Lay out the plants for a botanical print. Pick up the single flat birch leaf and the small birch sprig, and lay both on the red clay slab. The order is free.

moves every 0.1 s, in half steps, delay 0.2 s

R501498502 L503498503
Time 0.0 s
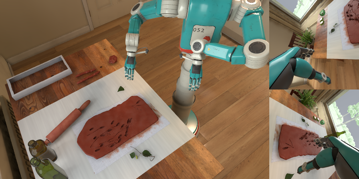C554 R488688410500600500480500402063t510492581i514569582m503570583r492570580l481569568e500649480 L554678384500600500520500598063t510508581i514431582m503430583r492430580l481431568e602630377

hold
Rr500493501l500499501 L503500500
Ri501500500m501500500r500472496l501484505 L503500500
Ri502500500r501460481l504464497
Rm501500500r502465465l505459479
Rm501500500r502483468l504473470
Rr501496481l501492475
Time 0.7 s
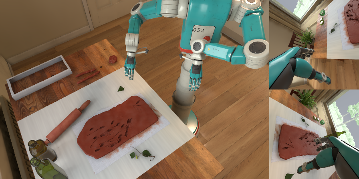C554 R488688410500600500480500402063t510492581i515569582m503570583r492543576l483552572e500649480 L554678384500600500520500598063t510508581i514431582m503430583r492430580l481431568e602630377

Rl500500489
Rt500501500i500499500m500499500r500500498l500501495
R496500511500492500500t500509502i500495501m500497500 L504500502
R484500521498478501500t501529502i499485503m500486501r500500498e499488508 L508502501
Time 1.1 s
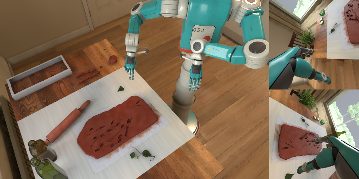C554 R488688410500600500480500402063t510492581i516569582m504570583r494526544l486525542e500649480 L554678384500600500520500598063t510508581i514431582m503430583r492430580l481431568e602630377

R476498527498470501500t500511502i500494502m500495501r500500499e502492509 L514504499
R475498526497468500500t501528496i499485500m500486499r500500499l500500498e500496503 L522506498
R478498523497466500500t500486498i500505498m500504499r500500501l500499500e497500497 L529508494
R479498522498466501500i500507498l500500501e499508493 L532510492
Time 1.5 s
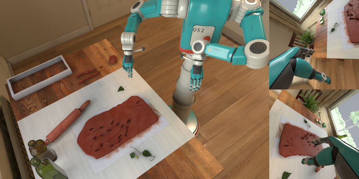C554 R484688413500600500493500400039t510511584i515559585m504561584r494526543l486526539e501647482 L555679384500600500520500598063t510508581i514431582m503430583r492430580l481431568e603630377

R481498521498466501500l500500501e494506489 L534510491
R481498521498466501500 L536510491
R481500521498466501500 L535510492
R479500522497468500500 L535510492
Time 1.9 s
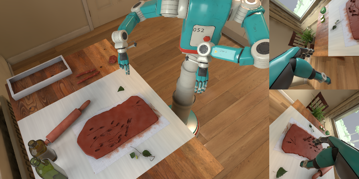C554 R479688418501600498518498402054t510500583i515564583m504564583r494526544l486526540e501648481 L561681382500600500520500598063t510508581i514431582m503430583r492430580l481431568e610630376

R479498522497468500500 L532510495
R478498523500466500500 L529510494
R476498525500468500500 L522508495
R475498526497470500500 L516504497
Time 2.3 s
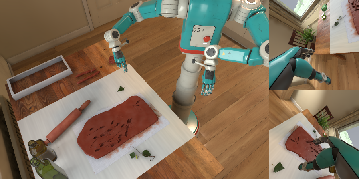C554 R474688422502600496542496409058t510497582i515565583m504564583r494526544l486526539e497647478 L568683380500600500520500598063t510508581i514431582m503430583r492430580l481431568e617631377

R481498518497478500500
R492498509 L504500502
hold
R504498502501500502500
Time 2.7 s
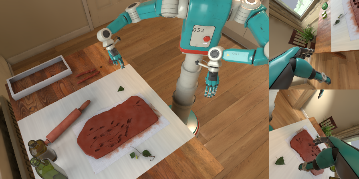C554 R469688427503600495560494420058t510497582i515565583m504565583r494526544l486526539e494645475 L571684379500600500520500598063t510508581i514431582m503430583r492430580l481431568e621631378

hold
hold
hold
hold
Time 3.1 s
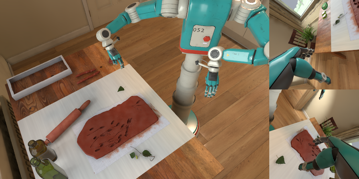C554 R469687427503600496561495421058t510497582i515565583m504565583r494526544l486526539e493645475 L571684379500600500520500598063t510508581i514431582m503430583r492430580l481431568e621631378

R505498503 L504498502
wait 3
L503500503
R501504502e499512496 L503506503e505520503
R503516503e503530495 L503518503e515546509
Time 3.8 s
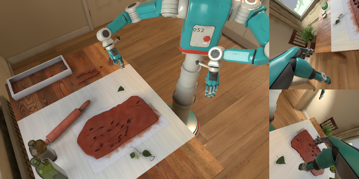C554 R469687427503600496561495421058t510497582i515565583m504565583r494526544l486526539e494645475 L571684379500600500520500598063t510508581i514431582m503430583r492430580l481431568e621631378

R504528502e506546492 L503530500e519566513
R503538500e505552491 L503540500e517576515
R501548502e504556489 L503548500e513580516
R503548503e504554492 L501548502e511574514
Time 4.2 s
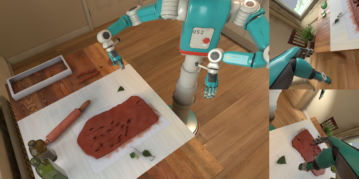C554 R469691427503600496561495421058t510497582i515565583m504565583r494526544l486526539e495651474 L571688379500600500520500598063t510508581i514431582m503430583r492430580l481431568e624639380

R504542502e502550493 L503542503e507564512
R503538500e502546493 L503538503e506560508
R501538502e501546494 L501540502e505560509
R501536502e501544494 L501538502e503556507
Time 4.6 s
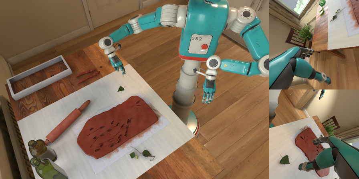C554 R469702427503600496561495421058t510497582i515565583m504565583r494526544l486526539e496663473 L571699379500600500520500598063t510508581i514431582m503430583r492430580l481431568e626655383

R503534503e501542494 L503536500e505552506
R504534502e499542496 L504534502e505552506
R503538500500500500500e501544494 L503538503e503556507
R501540502e499544493 L501540502e502558509
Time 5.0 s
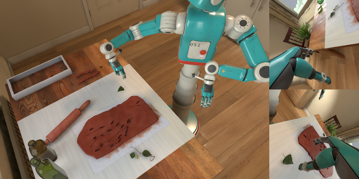C554 R469710427503600496561495421058t510497582i515565583m504565583r494526544l486526539e496672472 L571707379500600500520500598063t510508581i514431582m503430583r492430580l481431568e627668385

R501540502e501544494 L501540502e502558509
R504538502e502544496 L501540502e502556509
R504536502e502542496 L501538502e502554509
R501536502e501542494 L501536502e502554509
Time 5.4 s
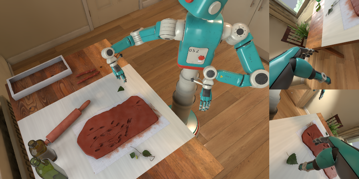C554 R469719427503600496561495421058t510497582i515565583m504565583r494526544l486526539e497682471 L571716379500600500520500598063t510508581i514431582m503430583r492430580l481431568e628680387

R501536502e501542494 L501536502e502558512
R501536502e501542494 L501536502e501560514
R501532502e501542494 L503534503e501560514
R503524500e500540497 L504524502e499558511
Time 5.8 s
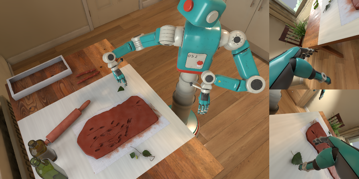C554 R469727427503600496561495421058t510497582i515565583m504565583r494526544l486526539e498691470 L571724379500600500520500598063t510508581i514431582m503430583r492430580l481431568e628692389

R503512500e500528497 L503512500e497544515
Le497524513
hold
hold
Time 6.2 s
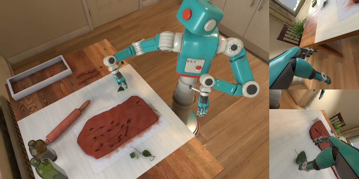C554 R469732427503600496561495421058t510497582i515565583m504565583r494526544l486526539e498699470 L572729379500600500520500598063t510508581i514431582m503430583r492430580l481431568e628704392

hold
R501502502
R501506502
R498508501500498500500
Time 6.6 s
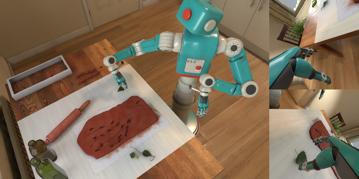C554 R469733427503600496561495421058t510497582i515565583m504565583r494526544l486526539e498699470 L571729379500600500520500598063t510508581i514431582m503430583r492430580l481431568e627705393

R498510501
R497510500500498500500
R499510498
R500510500
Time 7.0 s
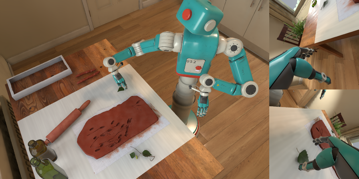C554 R469735427503600496562495422058t510497582i515565583m504565583r494526544l486526539e497699469 L571729379500600500520500598063t510508581i514431582m503430583r492430580l481431568e627705393

R498510501500498500500
R498510501
R498508501
R500508500498498501500
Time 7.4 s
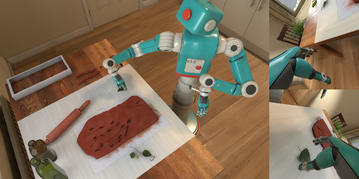C554 R468737427503600496563495422058t510497582i515565583m504565583r494526544l486526539e497700468 L571729379500600500520500598063t510508581i514431582m503430583r492430580l481431568e627705393

R500510500
R501510502
R501510502
R503510500
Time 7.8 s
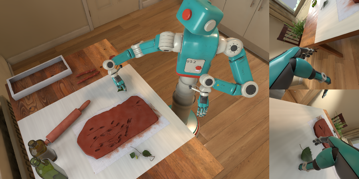C554 R467739426503600496563495423058t510497582i515565583m504565583r494526544l486526539e496700467 L571729379500600500520500598063t510508581i514431582m503430583r492430580l481431568e627705393

R503510500
R501508502
R501498502
R501498502t499500500
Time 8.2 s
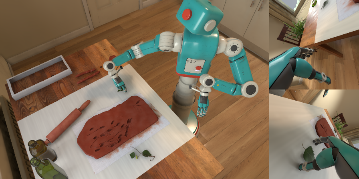C554 R467741426503600496563495423058t510497582i515565583m504565583r494526544l486526539e497701466 L572729379500600500520500598063t510508581i514431582m503430583r492430580l481431568e627705393

hold
hold
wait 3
R503500503502500499500t500506500i500494500m500494500
Rt500512500i500488500m500488500
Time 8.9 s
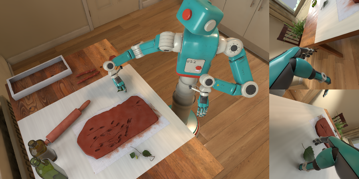C554 R467741426503600496563495423058t510497582i515565583m504565583r494526544l486526539e497701466 L571729379500600500520500598063t510508581i514431582m503430583r492430580l481431568e627705393

Rt500512500m500488500
Rt500512500i500489500m500488500
Rt501512500i500489500m500490500
R503500500t501512500i500495500m500495500
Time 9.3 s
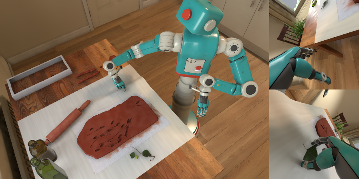C554 R467741427503600497563495423040t509504582i515554583m504553583r494526544l486526539e496700466 L571729379500600500520500598063t510508581i514431582m503430583r492430580l481431568e627705393

Rt500507500i500494500m500494500
hold
Rt500505500
Rt500506499i500497499m500495498
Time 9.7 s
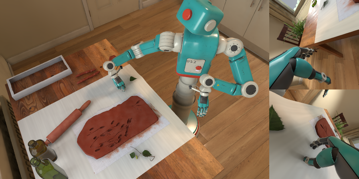C554 R467741427504600497563495423025t510512582i516546583m504549584r494526544l486526539e496700466 L571729379500600500520500598063t510508581i514431582m503430583r492430580l481431568e627705393

Rt501510498i500496499m500493498r500500498l500500498
R503500500t501510498i500495499
R503498500l501500498
R503496500m500498499r500500498l501500498
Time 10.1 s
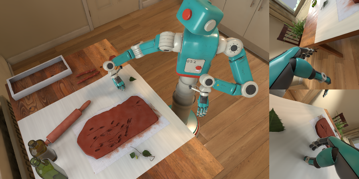C554 R467741427504600497563495423019t510515582i516543583m504544582r494526543l486526539e496700466 L571729379500600500520500598063t510508581i514431582m503430583r492430580l481431568e627705393

R501494502t500503499i500498499m500498499
Rt499500501i500497501m500497501r500500502l500500502
hold
Rt499500501i500497500m500497501
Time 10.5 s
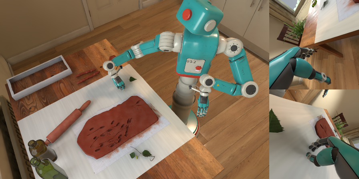C554 R467741427504600497563495423007t511523580i516539582m504541581r494526541l486526536e496700466 L571729379500600500520500598063t510508581i514431582m503430583r492430580l481431568e627705393

Rt500502501i500494500m500495500
Rt500503501m500495500
Rt500504500m500495500
R501496502t500506500m500496500
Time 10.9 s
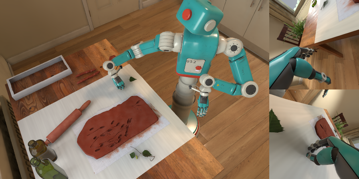C554 R467741427504600497563495423002t510523582i516534583m504536583r494526543l486526539e496700466 L571729379500600500520500598063t510508581i514431582m503430583r492430580l481431568e627705393

R501492502i500498499m500499499
R503492500t501509497i499496499m499497498r500501499l500500499
Rt501508497i499497499m499497498r500500498l500500498
R503498503t501506497i499499499
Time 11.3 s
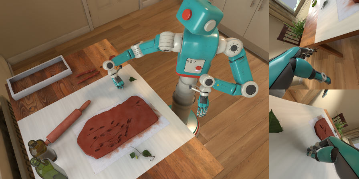C554 R467740426504600497563495423000t510526583i516531582m504533583r494526543l486526539e496700466 L571729379500600500520500598063t510508581i514431582m503430583r492430580l481431568e627705393

Rt501505498i499498499m500497499r500500498
Rl500501499
hold
Rr500501499
